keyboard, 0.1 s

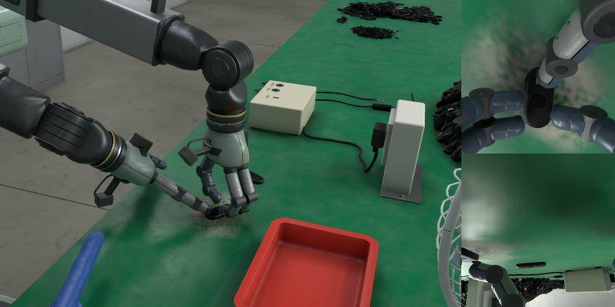R -73 456 787, 61 63 48, -60 -2 80, 126, tips 0 -76 145, 12 74 147, -12 74 147. L 5 466 742, 0 100 0, -59 0 80, 19, tips 0 18 129, 12 -17 130, -12 -17 131. Camera 475, 2 44 90, 100 -4 0

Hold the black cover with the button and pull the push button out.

R> x8 thumb 0 -2 1 L> w1
